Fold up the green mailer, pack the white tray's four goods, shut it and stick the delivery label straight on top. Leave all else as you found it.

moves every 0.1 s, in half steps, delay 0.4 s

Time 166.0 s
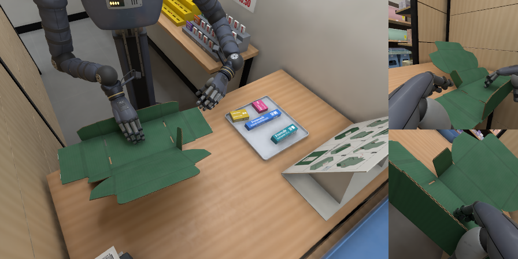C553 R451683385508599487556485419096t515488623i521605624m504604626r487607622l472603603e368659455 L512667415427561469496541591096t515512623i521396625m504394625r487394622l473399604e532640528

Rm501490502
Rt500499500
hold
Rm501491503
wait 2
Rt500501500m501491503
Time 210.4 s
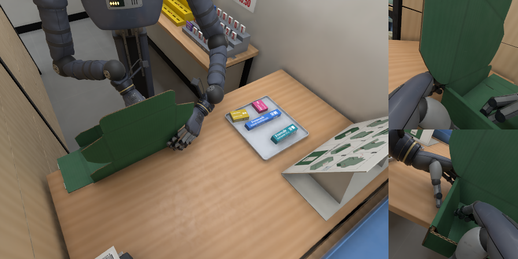C553 R466678396524597509554495416096t515488623i520604625m504607626r487607622l472603603e372659448 L486676376418555484492516598095t514510624i521399626m504399626r487398622l472399604e533650487

Ri502499501 Lt502495501
R505500503 L498500498498498500500
R509500506502500502500i502499500e504500489 L493500495
R514500510i503499500e505498481 L491500494
R518502509502498502500e504498479 L489502494500500500500t503494502
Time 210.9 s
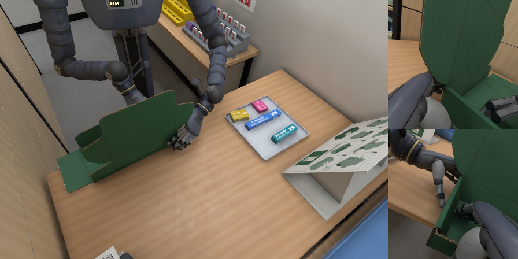C553 R466679397524597511554496416096t515488623i520605624m504607626r488607622l472603603e374659447 L486676377418555484492516598094t515509624i521399626m504399626r487398622l472399604e533650487

R521502513e507498481 L486502492t503492503
R521504515504496501500i507497502e507498481 L484502493t504490503
R523504516i509495502e508498478 L482504493
R526506518506492501500i511495502e510496478 L481504493t507486504
R525506516i513495502e509496480 L481504495t508484505
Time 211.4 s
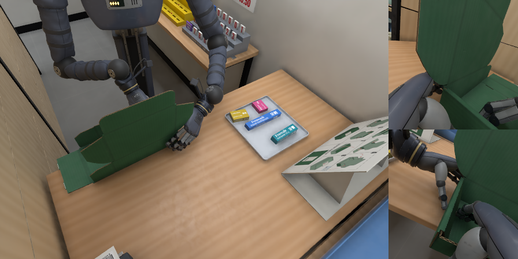C553 R468678398523597511553497415096t515488623i516605624m503607626r488607622l472603603e374659445 L486676376418556484492517598096t513512623i521399626m504399626r487398622l472399604e532650486

Ri514493503 Lt510481505
R514506512i513492503 Lt511480505
Ri511491503 Lt511479505
Ri510491503 Lt511478505
Ri510490503 Lt512477505
